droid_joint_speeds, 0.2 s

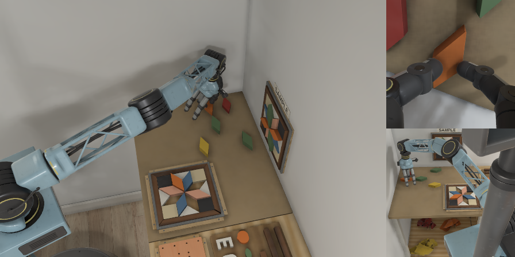R joints 1 82 52 43 -48 68 -156, 943 284 47, -2 13 -99, -99 -14 0, 17, tips 0 -22 176, 30 107 170, 0 18 178, -30 107 170. Torso joints 580. Base. Camera 255 -829 1376, 31 58 -76, 86 -51 -4

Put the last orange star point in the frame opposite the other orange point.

[0.03, -0.09, 0.01, 0.08, 0.03, 0.03, 0.03, 0.99, 0.000, 0.000, 0.000, 0.000, -0.023, 0.010, 0.000, 0.000, 0.000, 0.000, -0.023, 0.015, 0.000, 0.000, 0.000, 0.00]
